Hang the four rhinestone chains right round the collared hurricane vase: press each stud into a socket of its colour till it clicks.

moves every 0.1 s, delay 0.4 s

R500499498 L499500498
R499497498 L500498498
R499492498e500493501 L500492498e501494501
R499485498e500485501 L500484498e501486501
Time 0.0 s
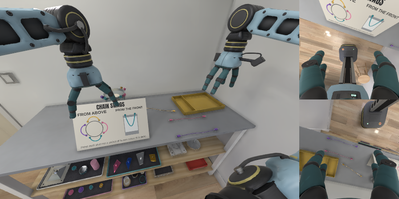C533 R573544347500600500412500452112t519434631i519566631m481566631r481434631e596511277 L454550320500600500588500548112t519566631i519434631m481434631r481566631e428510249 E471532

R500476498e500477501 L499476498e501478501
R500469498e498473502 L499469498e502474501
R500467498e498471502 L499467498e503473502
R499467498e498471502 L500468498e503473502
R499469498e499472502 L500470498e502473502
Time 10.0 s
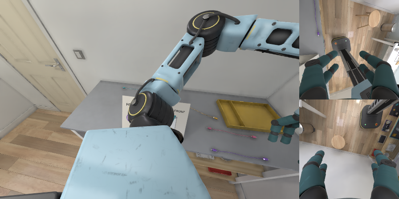C547 R577539114500600500493500600112t519434631i519566631m481566631r481434631e504506122 L593570274486592464491463408047t519530631i519467632m481467632r481533632e539521336 E586546

L482541569485507501500t500496499i500505498m500505498r500495498
L482539569491506499500t500491497i500514495m500514495r500486495
L482538569497506497500t500498499i500504499m500504499r500496499
L482536570504505494500t500493498i500511497m500511497r500489497
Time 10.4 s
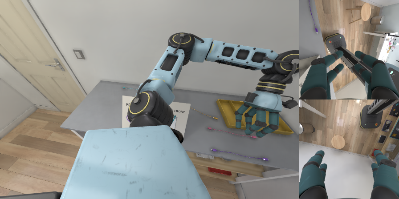C547 R577539114500600500493500600112t519434631i519566631m481566631r481434631e504506122 L587583295479582447485443419025t519520631i519479631m481479631r481521631e528536350 E586546

L483535569509505492500t500504502i500495503m500495503r500505503
L483534569512505491500
L483534569514505491500
L483534570514505491500
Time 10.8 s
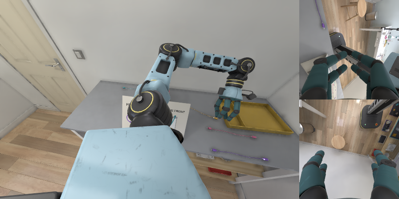C547 R577539114500600500493500600112t519434631i519566631m481566631r481434631e504506122 L582596317476576439479435427010t519514629i519487629m481487629r481513628e520545355 E586546

L484534570514505492500
L484534570515505492500t500501500
L484534569515505492500
L483534569515505491500
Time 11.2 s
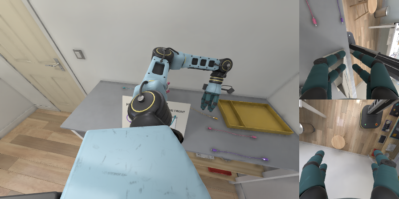C547 R577539114500600500493500600112t519434631i519566631m481566631r481434631e504506122 L577607339482584449469446421017t519517631i519484631m481484631r481516631e513550357 E586546

L483534569515505491500
L482536568516505492500
L481538566516505492500
L478542562517504492500
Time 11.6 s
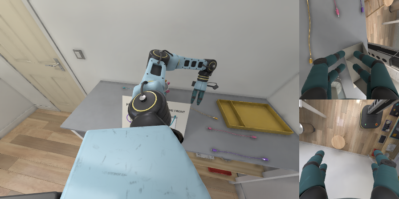C547 R577539114500600500493500600112t519434631i519566631m481566631r481434631e504506122 L573617359487591461462459417019t519518631i519483631m481483631r481517631e508552357 E586546

L476545557517504492500
L476547548516503493500
L478545539514502494500
L483537527511501496500
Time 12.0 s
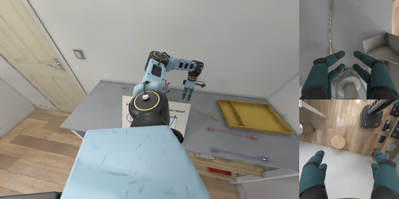C547 R577539114500600500493500600112t519434631i519566631m481566631r481434631e504506121 L567631383495597478453478414019t519518631i519483631m481483631r481517631e507554357 E586546

L489527517507501497500
L495516509
hold
hold
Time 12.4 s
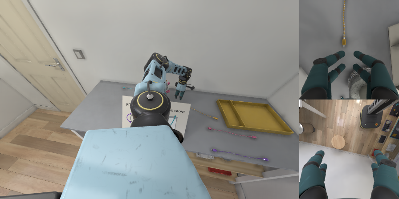C547 R577539114500600500493500600112t519434631i519566631m481566631r481434631e505506121 L561644397501600491450493414019t519518631i519483631m481483631r481517631e507557357 E586546

hold
L499499500501500500500
hold
hold
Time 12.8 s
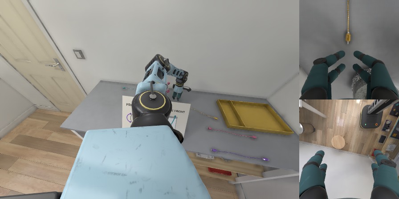C547 R577539114500600500493500600112t519434631i519566631m481566631r481434631e504506121 L559652401504600497449499414019t519518631i519483631m481483631r481517631e509558357 E586546

hold
L505502496
L511506493500501500500
L519511488500502500500e515509496
L525514485500503500500e520512495
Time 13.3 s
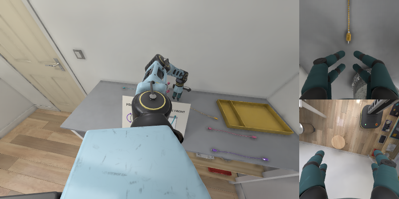C547 R577539114500600500493500600112t519434631i519566631m481566631r481434631e505506121 L559652402504600498449500414019t519518631i519483631m481483631r481517631e509558357 E586546

L528517482e522512493
L528518482500502499500
L524517485501502499500
L519516489
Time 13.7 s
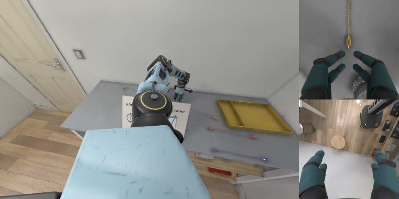C547 R578539114500600500493500600112t519434631i519566631m481566631r481434631e505506121 L563654400503600498448500415019t519518631i519483631m481483631r481517631e512559357 E586546

L512513492
L508510495
L504506497
hold
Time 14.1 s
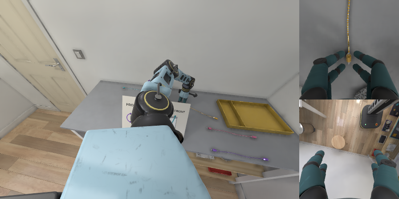C547 R577539114500600500493500600112t519434631i519566631m481566631r481434631e504506122 L571660394504600498446500416019t519518631i519483631m481483631r481517631e519563354 E586546

L500500499500500500500
hold
hold
hold
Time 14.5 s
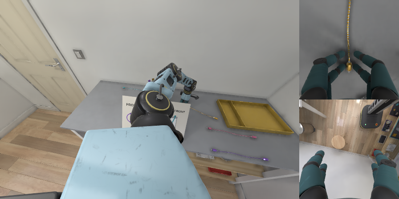C547 R577539114500600500493500600112t519434631i519566631m481566631r481434631e504506122 L574663393504600498446500416019t519518631i519483631m481483631r481517631e523566353 E586546

hold
hold
L498499499
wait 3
Lm500508500r500492500
hold
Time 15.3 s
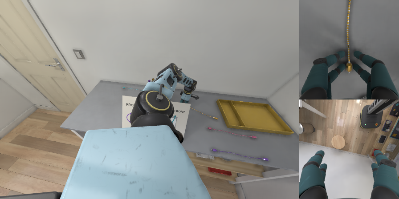C547 R577539114500600500493500600112t519434631i519566631m481566631r481434631e504506122 L574663393504600498446500416019t519518631i519483631m481483631r481517631e524566352 E586546

hold
Lm500507499r500493499
Lm500510497r500489497
Lm500514495r500486496
Lm500516493r500485494
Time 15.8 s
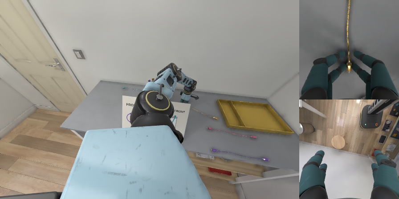C547 R577539114500600500493500600112t519434631i519566631m481566631r481434631e504506122 L574663393504600498446500416019t519518631i519483631m481486632r481514632e523566353 E586546

Lm500517493r500483493
hold
hold
L499496500
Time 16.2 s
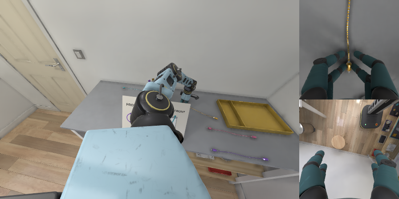C547 R577539114500600500493500600112t519434631i519566631m481566631r481434631e504506122 L574663393504600498446500416019t519518631i519483631m481487633r481512633e523566353 E586546

L499492500
L500483499500499498500
L501472498499498497500
L504458496498495492500
L507446495497491488500
L510435493496488483500
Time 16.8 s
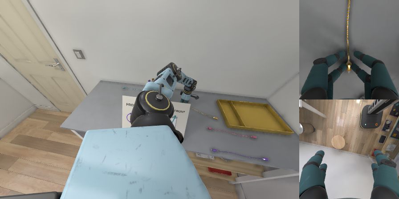C547 R577539114500600500493500600112t519434631i519566631m481566631r481434631e504506122 L574662393504600498446500416019t519518631i519483631m481487632r481512633e523565353 E586546

L512428492494485479500
L513423491493483476500
L514421491491483475500
L514421491490483475500e455501495
